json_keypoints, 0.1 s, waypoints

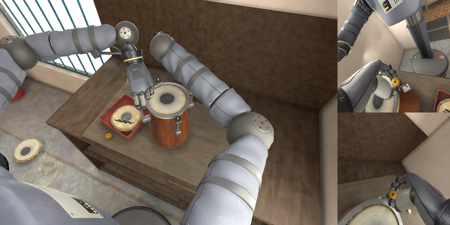R 614 -62 297, 0 0 -100, 67 -74 0, 19, tips 16 29 124, 24 62 125, 6 64 125, -10 43 56, -22 42 51. L 467 77 297, 0 -1 -100, 73 68 -1, 19, tips 15 -28 124, 24 -63 125, 7 -61 125, -10 -43 56, -22 -42 51. Base. Camera 143 -209 789, 53 29 -80, 43 -90 -4
{"right": {"points": [613.2, -62.6, 417.5, 600.7, -48.0, 297.5, 626.7, -76.6, 297.5], "thumb": [16.0, 29.4, 123.9], "index": [24.1, 62.0, 125.2], "middle": [6.3, 64.1, 124.8], "ring": [-9.9, 43.1, 55.7], "little": [-21.8, 42.1, 50.6]}, "left": {"points": [467.2, 78.1, 417.2, 480.9, 90.0, 297.0, 452.4, 63.6, 297.4], "thumb": [14.8, -28.3, 124.0], "index": [23.8, -63.0, 124.8], "middle": [6.8, -61.1, 124.8], "ring": [-9.9, -43.1, 56.1], "little": [-22.1, -42.0, 50.9]}, "base": [0.0, 0.0, 0.000]}

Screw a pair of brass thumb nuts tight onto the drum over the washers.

{"right": {"points": [613.2, -63.8, 420.4, 605.0, -54.2, 300.5, 621.2, -71.5, 300.3], "thumb": [16.5, 44.0, 120.0], "index": [22.4, 54.2, 122.7], "middle": [5.4, 56.8, 122.6], "ring": [-10.2, 42.5, 55.9], "little": [-21.0, 40.6, 51.8]}, "left": {"points": [466.6, 78.3, 419.2, 475.5, 86.4, 299.1, 457.4, 69.5, 299.2], "thumb": [16.2, -45.2, 119.1], "index": [22.3, -53.9, 121.9], "middle": [6.5, -54.2, 122.1], "ring": [-10.1, -42.5, 55.9], "little": [-21.7, -42.1, 50.9]}, "base": [0.8, 0.0, 0.000]}
